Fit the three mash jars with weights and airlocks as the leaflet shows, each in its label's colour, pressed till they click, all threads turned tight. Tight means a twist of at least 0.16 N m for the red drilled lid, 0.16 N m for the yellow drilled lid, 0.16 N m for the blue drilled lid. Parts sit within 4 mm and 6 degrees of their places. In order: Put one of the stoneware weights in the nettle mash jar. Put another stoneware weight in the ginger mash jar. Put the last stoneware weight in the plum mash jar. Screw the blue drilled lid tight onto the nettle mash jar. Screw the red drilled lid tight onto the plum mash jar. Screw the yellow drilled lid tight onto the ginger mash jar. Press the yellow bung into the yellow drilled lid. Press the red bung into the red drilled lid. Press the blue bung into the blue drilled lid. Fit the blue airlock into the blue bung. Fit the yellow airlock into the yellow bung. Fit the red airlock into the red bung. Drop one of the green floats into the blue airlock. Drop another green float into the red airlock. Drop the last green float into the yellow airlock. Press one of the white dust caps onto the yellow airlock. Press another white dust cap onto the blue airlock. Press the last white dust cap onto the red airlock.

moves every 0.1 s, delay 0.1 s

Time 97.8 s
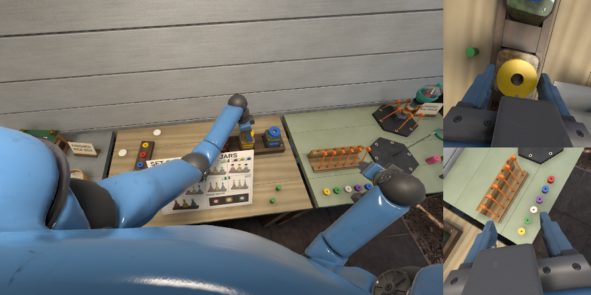C560 R629646308547574548571501429068e559654236 L533690380526596505522499402068e477633308

L498502500491453516500
L498502499491453512500
L498500499493452507500
L498500499496451502500
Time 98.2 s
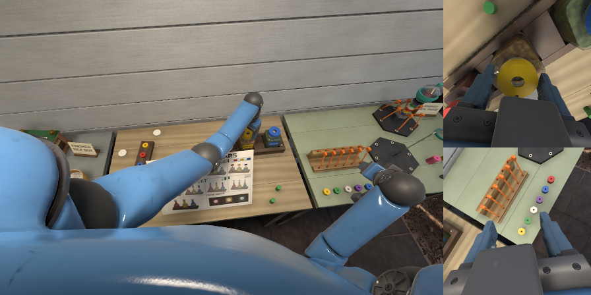C560 R629646308547574548571501429068e559654236 L532691380501600502581500442068e486625312

L499499499499450500500
L500499500500450500500
L500500500500450500500
L500500500500449500500
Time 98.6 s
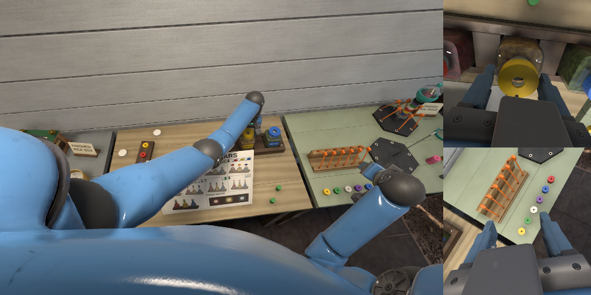C560 R629646308547574548571501429068e559654236 L532691380500600500599500514068e488623314

L500500500500449500500
L500500500500450500500
L500500500500450500500
L499500500500450500500
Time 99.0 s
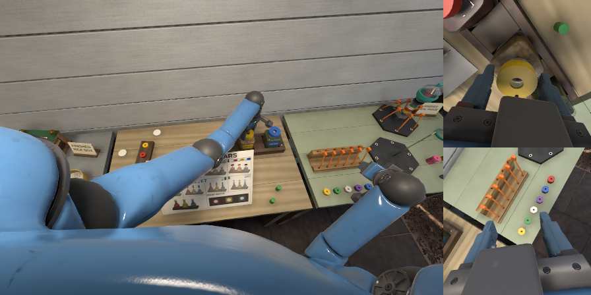C560 R629646308546574548571501429068e559654236 L532691380500600500560500580068e487623314

L499499500500450500500
L500499500500450500500
L500500500501453500500
L500500500501457500500
